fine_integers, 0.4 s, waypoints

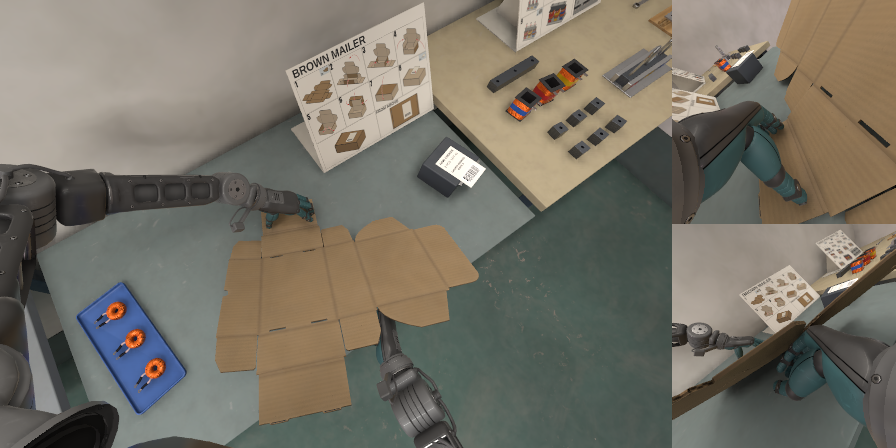R 294 39 900, -2 88 -47, 100 2 1, 13, tips 15 33 124, 21 61 125, 4 61 125, -12 61 121. L 458 288 797, -3 -4 -100, -62 79 -2, 96, tips 15 11 123, 21 -104 125, 4 -104 125, -13 -105 122. Base. Head 26 69. Camera 210 25 1639, 33 16 -93, 44 -90 0
29354,3922,90038,-15384,-15817,-9314,1341,1536,3269,12417,2103,6124,12541,416,6096,12511,-1231,6139,12146,45789,28763,79659,10117,-29343,478,9600,1520,1055,12314,2109,-10414,12477,399,-10448,12527,-1262,-10459,12164,0,0,0,4520,11987

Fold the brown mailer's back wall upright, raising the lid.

29100,971,90634,-15298,-14824,-10190,1382,1526,3279,12416,2117,6042,12540,418,6075,12501,-1230,6145,12144,45474,28899,78505,10215,-29011,-54,9600,1512,1096,12410,2099,-10431,12543,-98,-10819,12640,-1259,-10476,12160,-4,-1,-3,4517,11987
